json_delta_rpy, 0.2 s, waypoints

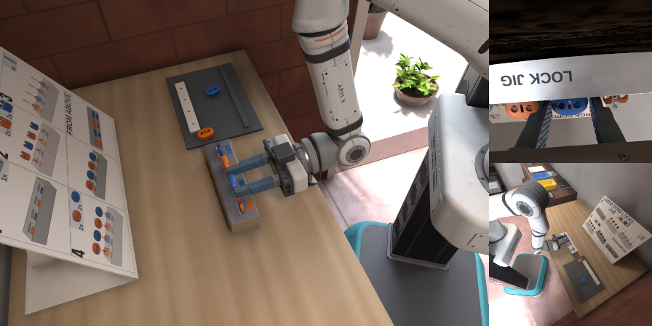R 125 -476 63, 53 -84 -9, 85 53 -1, 40. Base. Camera 542 -318 664, -60 -20 -78, -26 97 -5

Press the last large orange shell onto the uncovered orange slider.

{"arm": {"position": {"x": -0.1, "y": 0.0, "z": 10.8}, "grip": 0.47}, "base": {"forward": 0.3, "left": 0.0, "turn_left": 0.0}}
